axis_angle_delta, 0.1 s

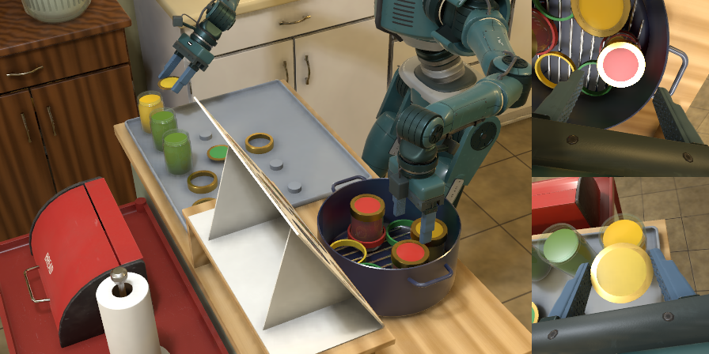R 656 -179 128, 76 10 -64, 13 -99 0, 64. L 458 623 184, 1 1 -100, 1 100 1, 78. Base. Camera 1122 1552 1141, -30 -74 -60, -91 41 -5

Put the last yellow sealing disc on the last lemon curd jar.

right position: 0.1 -0.3 0.0; rotation: -0.72 0.06 -0.69 0.1; gripper: 5.8
left position: 0.0 0.0 0.0; rotation: 0.09 0.97 -0.24 0.1
